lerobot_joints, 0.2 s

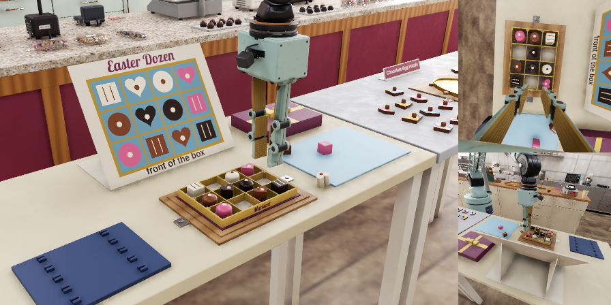R joints 28 45 81 0 53 -25, 833 -420 79, 2 0 -100, -6 -100 0, 38. Torso joints 41. Base. Camera 1464 247 503, -56 -71 -42, -78 62 0
{"j1.pos": 27.7, "j2.pos": 45.1, "j3.pos": 80.6, "j4.pos": 0.5, "j5.pos": 53.3, "j6.pos": -24.7, "grip.pos": 22, "t1.pos": 41.3, "forward.pos": 0.0, "left.pos": 0.0, "turn_left.pos": 0.0}

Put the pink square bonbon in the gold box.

{"j1.pos": 29.7, "j2.pos": 42.0, "j3.pos": 87.4, "j4.pos": 0.1, "j5.pos": 50.7, "j6.pos": -25.0, "grip.pos": 22, "t1.pos": 41.2, "forward.pos": 0.2, "left.pos": 0.1, "turn_left.pos": 0.0}
